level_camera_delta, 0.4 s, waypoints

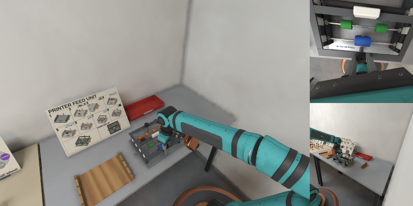R 55 704 517, 0 100 0, 59 0 80, 27. Camera 793, -1 61 79, 100 1 0

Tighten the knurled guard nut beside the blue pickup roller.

R500501500500477500515
